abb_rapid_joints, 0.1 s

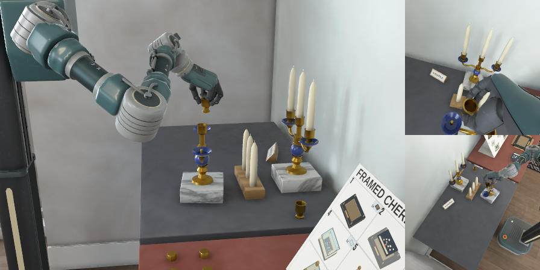R joints 55 35 -66 126 29 -86 93, 489 26 286, 9 38 -92, 99 -15 3, 24, tips 15 26 124, 24 64 126, 6 65 125, -10 43 56, -22 42 51. Torso joints 825. Base. Camera 341 -1331 671, 9 93 -34, 99 -10 -1
MoveAbsJ [54.9,35.1,-65.8,126.3,28.9,-85.6,92.8], vmax, fine, tool0;
g_MoveTo 23.7;
Set_thumb [15.4,25.9,124.0];
Set_index [23.8,64.4,125.8];
Set_middle [5.6,64.7,125.2];
Set_ring [-10.4,42.9,55.8];
Set_little [-22.0,42.2,50.6];
Set_torso [825.4];
Set_base [0.0,0.0,0.0];

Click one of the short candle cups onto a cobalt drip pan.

MoveAbsJ [53.7,33.4,-67.1,126.1,26.7,-85.5,93.3], vmax, fine, tool0;
g_MoveTo 8.7;
Set_thumb [17.9,45.6,118.1];
Set_index [21.9,53.4,122.4];
Set_middle [5.5,55.4,121.2];
Set_ring [-10.6,43.2,55.7];
Set_little [-21.6,42.1,50.5];
